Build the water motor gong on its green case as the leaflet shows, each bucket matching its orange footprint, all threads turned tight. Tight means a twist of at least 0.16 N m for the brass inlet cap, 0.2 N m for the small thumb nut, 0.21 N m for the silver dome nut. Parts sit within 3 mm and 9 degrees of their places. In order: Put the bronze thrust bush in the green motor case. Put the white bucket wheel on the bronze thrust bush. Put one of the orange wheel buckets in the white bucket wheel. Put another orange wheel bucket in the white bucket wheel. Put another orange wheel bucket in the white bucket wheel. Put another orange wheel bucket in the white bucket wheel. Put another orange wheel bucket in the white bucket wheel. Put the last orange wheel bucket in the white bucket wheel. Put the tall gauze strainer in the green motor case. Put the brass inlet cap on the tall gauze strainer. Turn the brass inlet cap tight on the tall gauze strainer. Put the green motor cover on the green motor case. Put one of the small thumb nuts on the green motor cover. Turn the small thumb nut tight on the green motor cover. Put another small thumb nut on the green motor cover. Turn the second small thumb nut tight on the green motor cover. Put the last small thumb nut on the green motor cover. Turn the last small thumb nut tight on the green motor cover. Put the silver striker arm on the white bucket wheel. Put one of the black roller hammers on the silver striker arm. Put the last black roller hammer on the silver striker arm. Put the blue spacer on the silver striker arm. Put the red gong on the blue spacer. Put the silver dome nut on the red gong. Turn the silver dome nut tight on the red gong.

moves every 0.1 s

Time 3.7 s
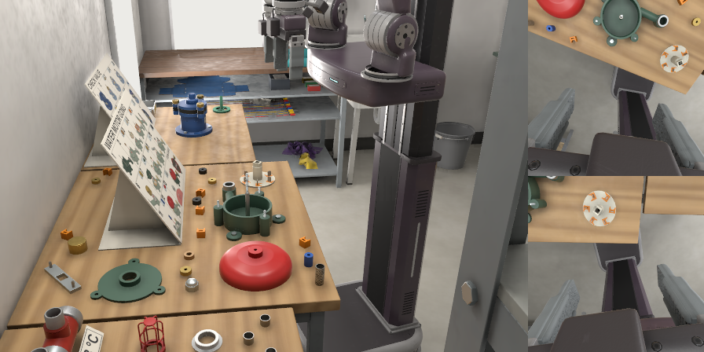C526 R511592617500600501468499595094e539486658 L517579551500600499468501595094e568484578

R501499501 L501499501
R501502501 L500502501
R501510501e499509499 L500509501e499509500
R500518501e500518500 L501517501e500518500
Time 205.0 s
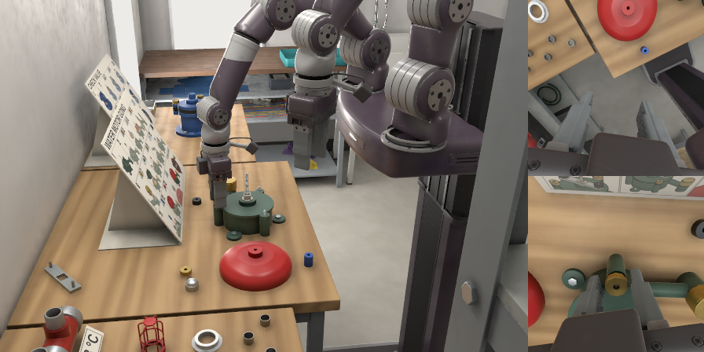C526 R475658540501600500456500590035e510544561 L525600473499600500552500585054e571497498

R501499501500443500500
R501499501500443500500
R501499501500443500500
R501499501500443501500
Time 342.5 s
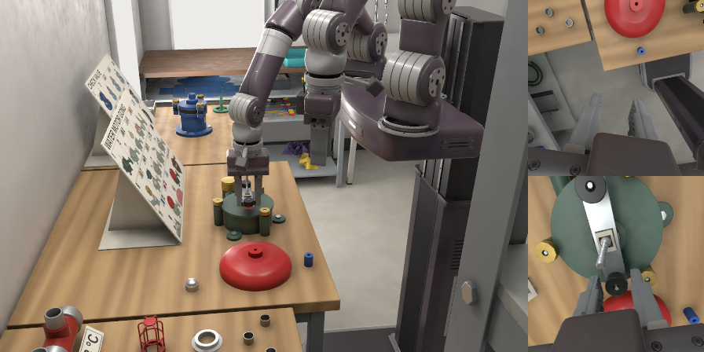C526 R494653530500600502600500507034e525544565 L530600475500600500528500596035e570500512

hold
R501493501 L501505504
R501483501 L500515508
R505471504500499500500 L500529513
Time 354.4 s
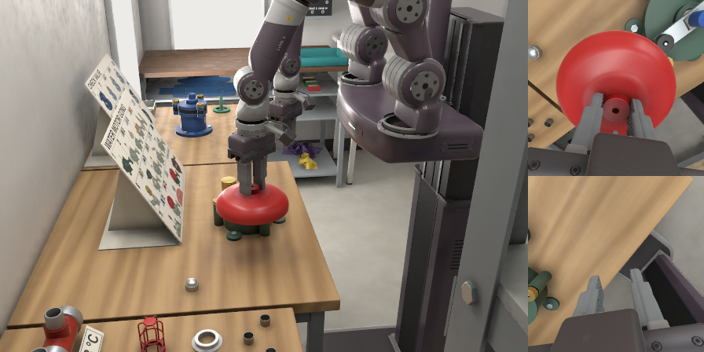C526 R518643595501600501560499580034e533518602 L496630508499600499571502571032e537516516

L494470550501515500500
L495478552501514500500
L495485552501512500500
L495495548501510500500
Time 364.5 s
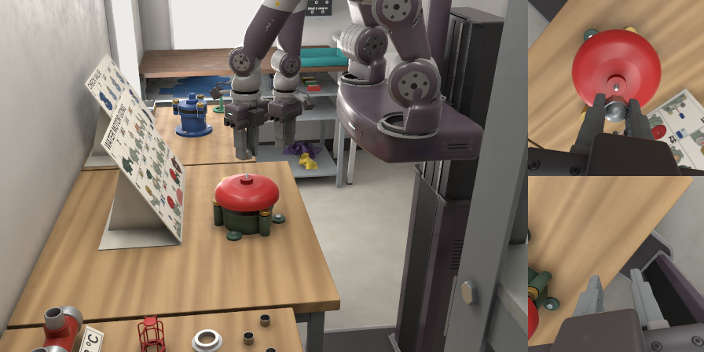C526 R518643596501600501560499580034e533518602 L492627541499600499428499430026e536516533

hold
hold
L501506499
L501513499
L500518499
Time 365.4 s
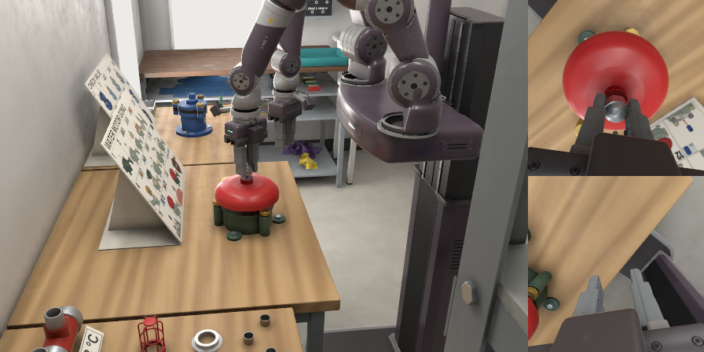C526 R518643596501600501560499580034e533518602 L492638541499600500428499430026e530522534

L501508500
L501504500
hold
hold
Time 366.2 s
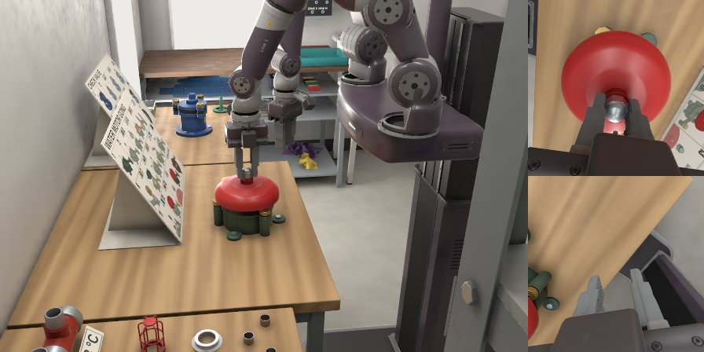C526 R518643595501600501560499580034e533518602 L492639541499600500401499488026e529524534

L501501500499557500500
L501501500499557500500
L501501499499557500500
L501501499499557500500
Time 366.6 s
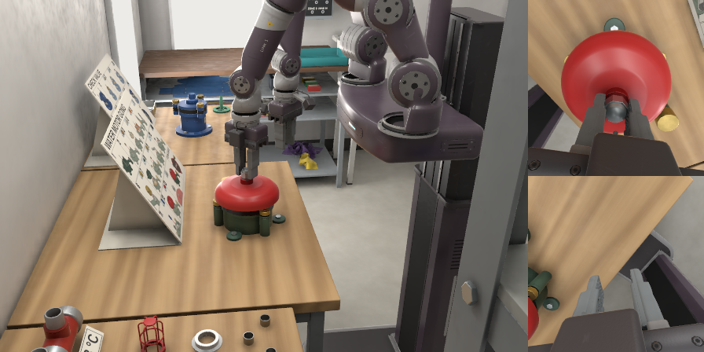C526 R518643596501600501560499580034e533518602 L492639541499600500425499566026e529524534

L501501499499557500500
L501501499499557500500
L501501499499558500500
L501501499499558500500
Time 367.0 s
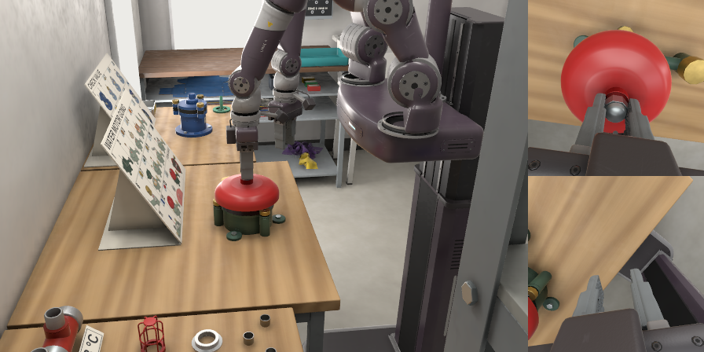C526 R518643596501600501560499580034e533518602 L492639541499600500500500600026e529524534

L501501499499558500500
L501501499499558500500
L501501499499558501500
L501500499499558501500
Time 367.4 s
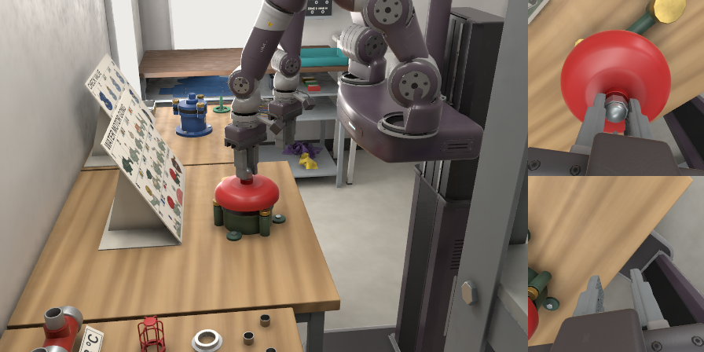C526 R518643596501600501560499580034e533518602 L492639541499600500575500566026e529524534

L501500499499557501500
L501500499499557501500
L501500499499557501500
L501500499499557501500
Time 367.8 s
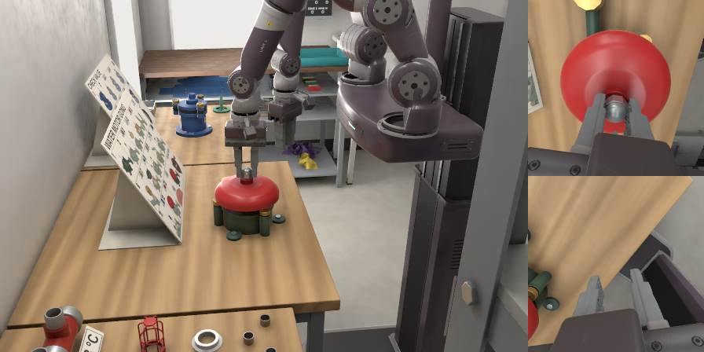C526 R518643596501600501560499580034e533518602 L492639541500600500599500487026e529524534

L501500499500557501500
L501500499500557501500
L501500499500556501500
L501500499500556501500
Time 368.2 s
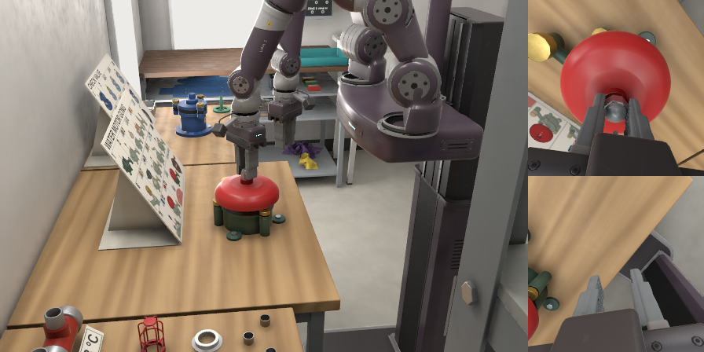C526 R518643596501600501560499580034e533518602 L492639541500600500556500417026e529524534

L501500499500557501500
L501500499500553501500
L501500499500534501500
L501500499500512501500
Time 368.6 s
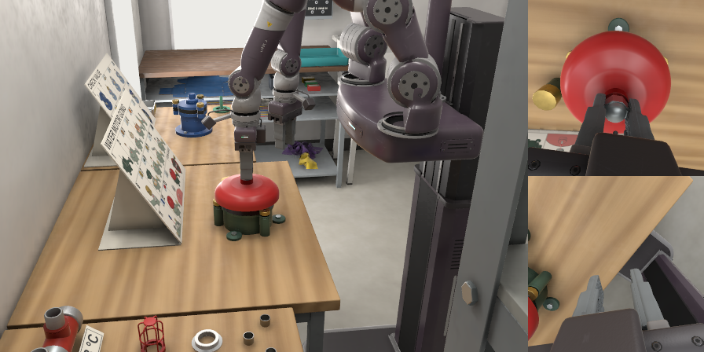C526 R518643596501600501560499580034e533518602 L492640541499600499498499400026e529524534

hold
hold
L501500499500499501511
hold
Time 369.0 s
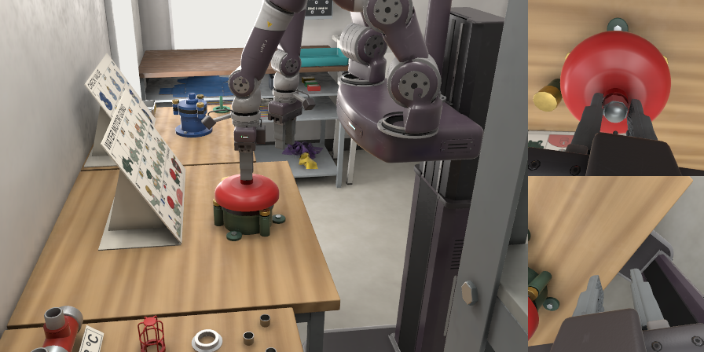C526 R518643596501600501560499580034e533518602 L492640541499600499497499400037e529524534

hold
L501499500500500500500
L501499501500496500500
L501499500500476500500
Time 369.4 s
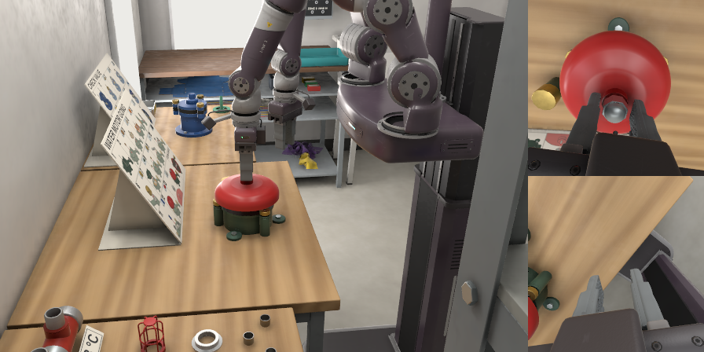C526 R518643596501600501560499580034e533518602 L492640541499600499504499400037e529524534

L501499500500456500500
L501499500500445500500
L501499500500444501500
L501499500500443501500
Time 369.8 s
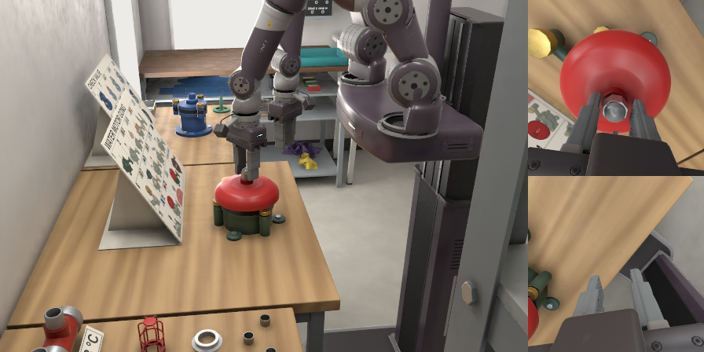C526 R518643596501600501560499580034e533518602 L492640541499600499575500433037e529524534

L501499500500444500500
L501499500500443500500
L501499500500443500500
L501499500501443500500
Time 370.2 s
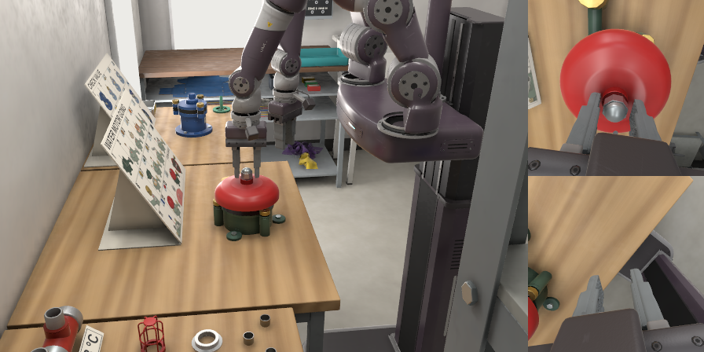C526 R518643596501600501560499580034e533518602 L492640541499600499599501512037e529524534

L501499500500443501500
L501500500500444500500
L501499500500444500500
L501499500500443500500
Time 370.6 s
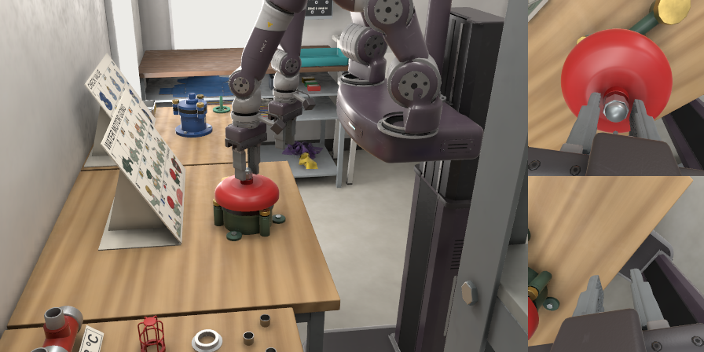C526 R518643596501600501560499580034e533518602 L492640541499600499557501582037e529524534

L501499500500444501500
L501499500501444501500
L501499500501444500500
L501499500501443500500
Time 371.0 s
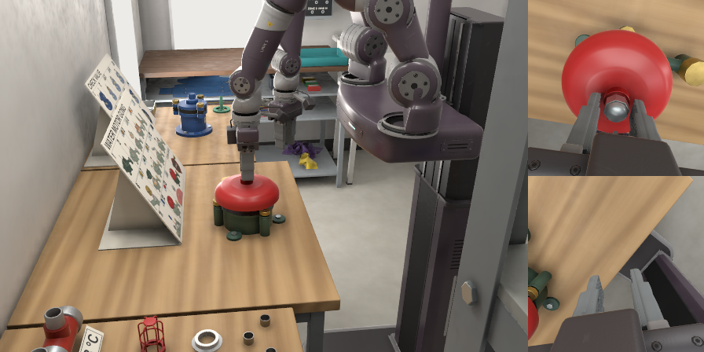C526 R518643596501600501560499580034e533518602 L492640541499600500477500597037e529524534

L501499500500443500500
L501499500500443500500
L501499500500443500500
L501499500500444500500
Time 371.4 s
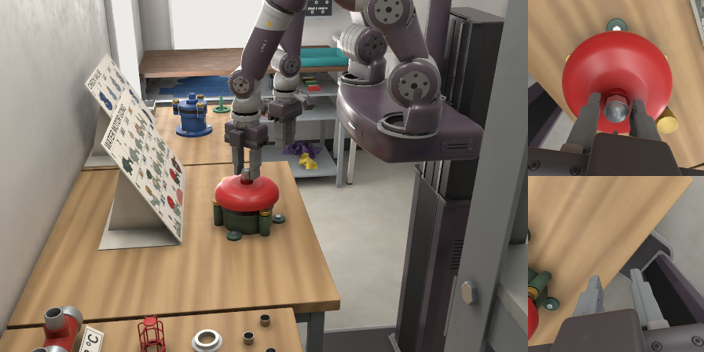C526 R518643596501600501560499580034e533518602 L492639541499600499412500547037e529524534

L501499500500444501500
L501499500500444501500
L501499500501443501500
L501500500501443500500
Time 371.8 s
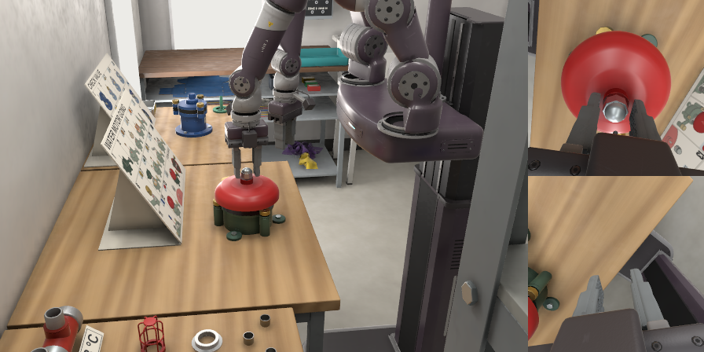C526 R518643596501600501560499580034e533518602 L492639541499600500406499465037e530524534

L501500500500447500500
L501499500500467500500
L501499500500488500500
hold
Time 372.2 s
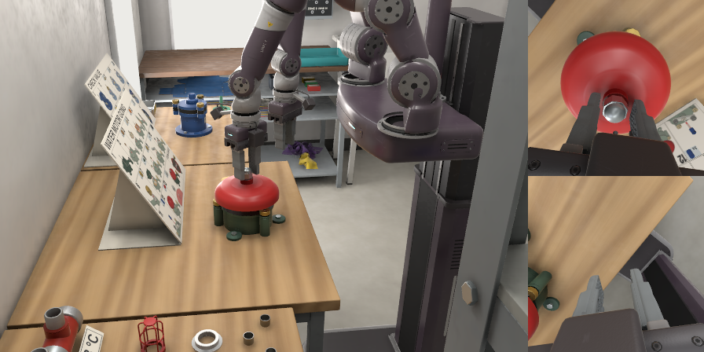C526 R518643596501600501560499580034e533518602 L492639541499600500428499431037e530524534

hold
L501499500500500500463
hold
hold
hold
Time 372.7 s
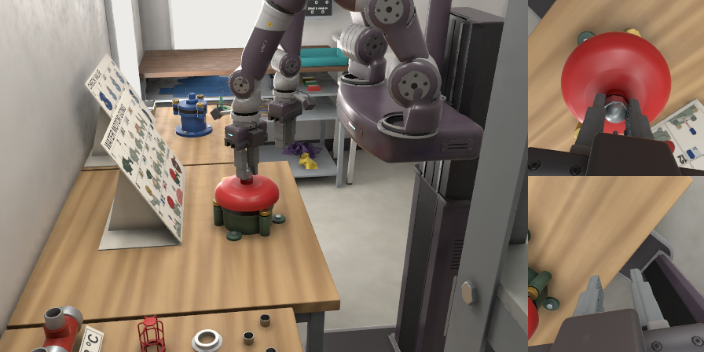C526 R518643596501600501560499580034e533518602 L492639541499600500428499431026e529524534

L501499500500502501500
L501499500500509501500
L501499500500519500500
L501499500500536500500
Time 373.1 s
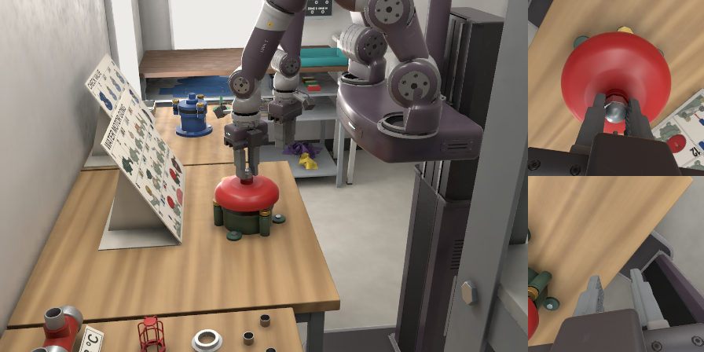C526 R518643595501600501560499580034e533518602 L492639541499600500415499448026e530524534

L501499500500552500500
Re501500500 L501499500500558500500e496498501
L501499500500559500500
L501499500499559500500
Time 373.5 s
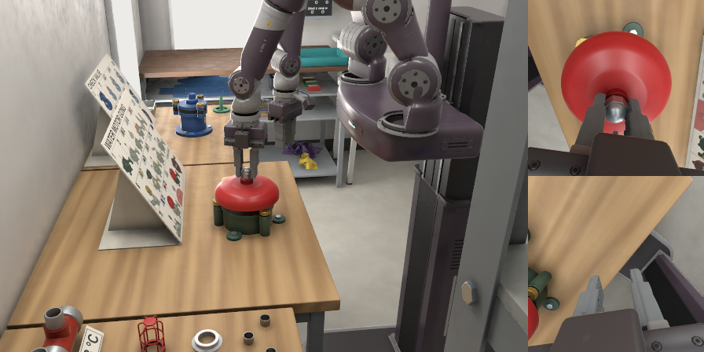C526 R518643596501600501560499580034e534518602 L492640541499600500405499530026e529523534

L501499500499560500500
L501499500500560500500
L502499500500559500500
L502499500499560500500
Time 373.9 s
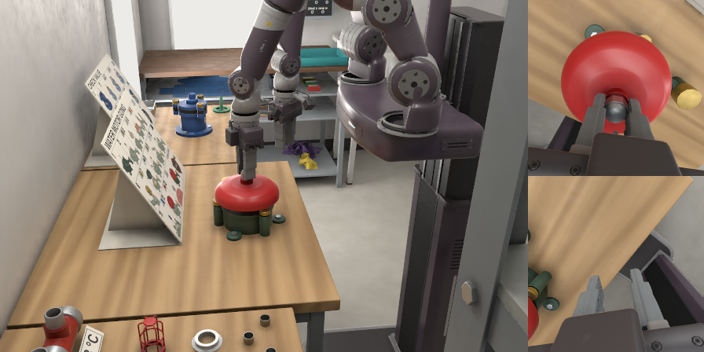C526 R518643596501600501560499580034e534518602 L492640541499600500463500593026e529523534

L502499500499560500500
L502499500500561500500
L502499499499560500500
L502499499499559500500
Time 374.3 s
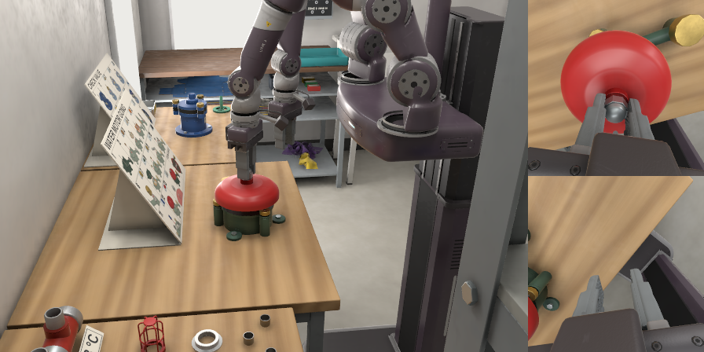C526 R518643596501600501560499580034e534518602 L492640541499600500549501587026e529523535

L502499499500559500500
L502499499500560500500
L502499499499560501500
L502499499499560501500
